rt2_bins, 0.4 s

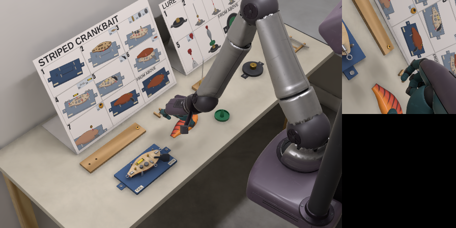R 506 -25 77, 5 -31 -95, 99 15 0, 37, tips 16 11 113, 15 83 114, 6 43 74, -10 40 66, -22 40 59. Base. Camera -216 1012 1408, 41 -57 -71, -80 -59 1

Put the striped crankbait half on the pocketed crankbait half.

0 135 98 115 167 132 98 157 128 128 128 128 128 128 128 128 128 128 128 128 128 128 128 128 128 128
